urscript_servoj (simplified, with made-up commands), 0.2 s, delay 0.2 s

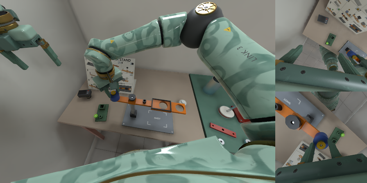R joints 106 1 -108 88 -101 87 -154, 408 56 249, 0 0 -100, -52 85 0, 41. L joints 125 50 -109 92 148 -115 78, 476 299 404, 1 0 -100, 0 -100 0, 110. Torso joints 436. Base. Camera 110 -13 620, 60 -11 -79, -19 -98 0
right: servoj([1.8577, 0.0114, -1.8829, 1.5360, -1.7635, 1.5189, -2.6840])
right: rq_move(161)
left: servoj([2.1745, 0.8640, -1.9087, 1.6038, 2.5858, -2.0131, 1.3633])
left: rq_move(0)
set_torso([0.436])
set_base([0.000, 0.000, 0.0000])

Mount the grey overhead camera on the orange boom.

right: servoj([1.8669, 0.0095, -1.8937, 1.5348, -1.7470, 1.5065, -2.9243])
set_base([0.000, 0.000, -0.0004])
